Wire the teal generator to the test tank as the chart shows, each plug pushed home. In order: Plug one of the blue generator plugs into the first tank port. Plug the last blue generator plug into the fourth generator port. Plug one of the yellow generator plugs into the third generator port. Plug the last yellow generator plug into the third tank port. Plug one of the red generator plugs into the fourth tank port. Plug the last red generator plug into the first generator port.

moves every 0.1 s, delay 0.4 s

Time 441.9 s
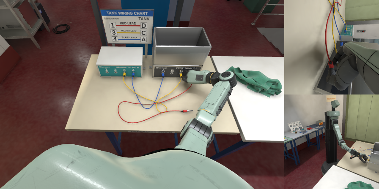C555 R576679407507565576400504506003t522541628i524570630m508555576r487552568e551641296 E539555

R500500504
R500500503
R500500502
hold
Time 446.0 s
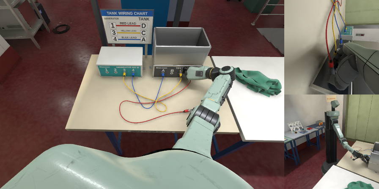C555 R576679415501564577400503499001t522542628i525569630m508555576r486551568e556630306 E539555

R500500497t500497500i499503499
R500501494500501500500t500494501i499507499m500499504r500498503
R500501492t500493502i499507500m500498508r500497507
R500501491t500497501i499504501m500498509r500497508
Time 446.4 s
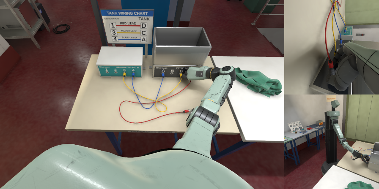C555 R576679414501565576400503499004t522540628i524571630m508555576r487552568e555631305 E539555

R500500493m500499508r500499507
R500501495m500500506r500500505
hold
Rr500500502
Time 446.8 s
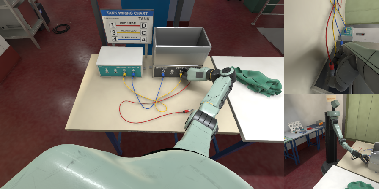C555 R576679411502565576400503500013t522534629i523578629m508553581r487549572e554634303 E539555

R500500500t500502500i500498500m500500501
Rt500505500i500495500r500500501
hold
Ri501495500
Rt500502500i501495500
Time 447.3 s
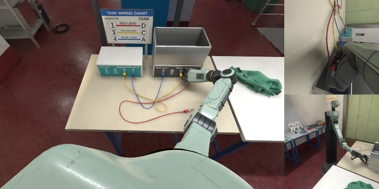C555 R576679409502565576400503500012t522534629i523578630m508552589r487548579e554636301 E539555

Ri501495500
Rt500497500i500499500
Rt501505496i501494496m500500499r500500498
Rt502514492i503487492m500500496r500500496
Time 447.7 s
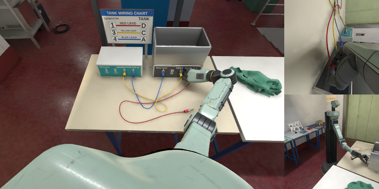C555 R576679409502565576400503500004t522539629i524573631m508552589r487548580e554636301 E539555

Rt503520490i504482489
Rt502517491m500500496r500500496
Rt502519491i503480489m500500496r500500497
Rm500500496r500500497
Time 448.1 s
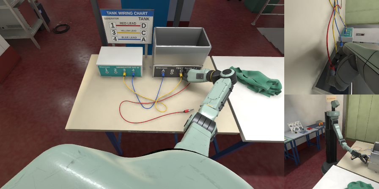C555 R576679409502565576400503500003t522539628i525570630m508552589r487548579e554636301 E539555

Rm500500496r500501497
R501500501501501500500m500500496r500501497
hold
R501500501500500500500m500500497r500501497
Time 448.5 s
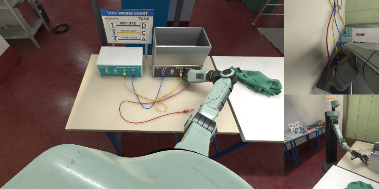C555 R576679409502565576400503500002t522540628i524570630m508552583r487549574e554636301 E539555

hold
Rm500501498r500501498
Rr500501498
R500499502
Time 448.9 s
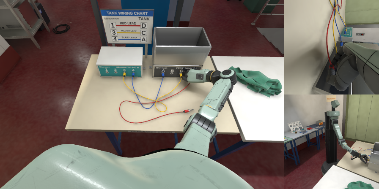C555 R576679409502564576400503500002t522540628i524569631m508552579r487549571e554637300 E539555

R500499503
R500499505501500500500
R501499506
R501499507
R501499508
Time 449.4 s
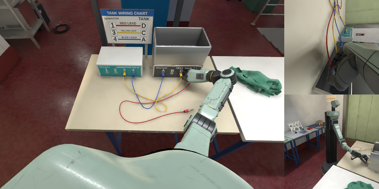C555 R576679409502565576400503500002t522540628i524569631m508553577r486551567e554636301 E539555

R501500508
R500500508
R500500508
R501501509
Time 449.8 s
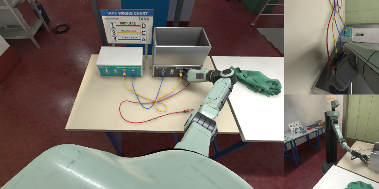C555 R576679410502564577400503500002t523540628i524569631m508553577r487551567e554636302 E539555

R501501510
R500500508
R500500507
R500501508
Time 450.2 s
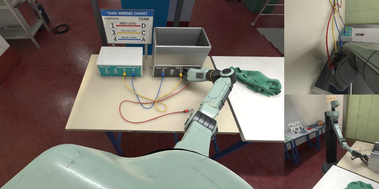C555 R576679412502564577400503500002t523540628i524569631m508553577r487551567e554635302 E539555

R500501508
R500501507
hold
R501501507
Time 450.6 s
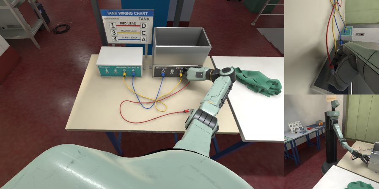C555 R576679413502564577400503500002t523540628i524569631m508553577r487551567e555633304 E539555

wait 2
R500501504
R500501502
R500501499i504480487m500501499r500501500
R500501497
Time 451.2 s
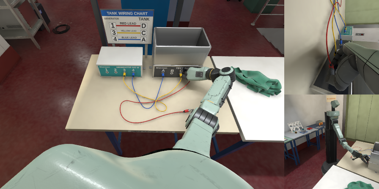C555 R576679414502564577400503500002t524540628i524569631m508553577r487551567e555632305 E539555

R500501497
hold
hold
R500501499t500510496i501489494
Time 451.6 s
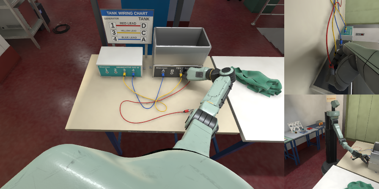C555 R576679413502564577400503500002t523540628i524569631m508554576r486551567e555633303 E539555

R500501501t501500500i500499500
Rt500499500i500501500
R500500501
R500500500t500499500i500501500
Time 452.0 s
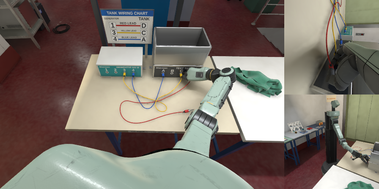C555 R576679412502564577400503500003t523540628i525569631m508554576r486552567e554634303 E539555

R500499499t500498500i500501500
R500495497t500494501i500505499m500500501r500500501
R500490495t500494500i499508499m500499506r500498505
R499484491500501500500t500497500i499506499m500499507r500499506
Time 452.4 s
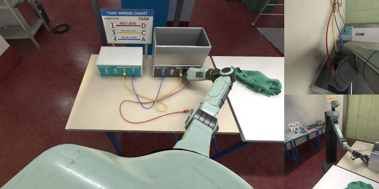C555 R576679413502564577400503500005t523539628i525571631m508554576r486552567e555633303 E539555

R498481487500503500500t500501500i499502500m500500507r500499506
R497483483500506500500m500500507r500499506
R496487480500508500500t500502500m500499506r500499505
R495490479500510501500t500499500i500502500m500499505r500498505
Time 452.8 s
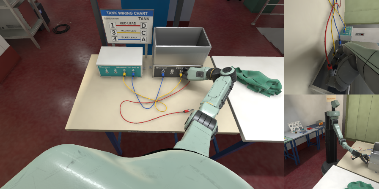C555 R576677411502564577400503500011t523534629i525575631m508554577r487552569e554635302 E539555

R494495477500513501500
R493501475500515500500
R491502474501517500500
R490502471501519501500i499500500
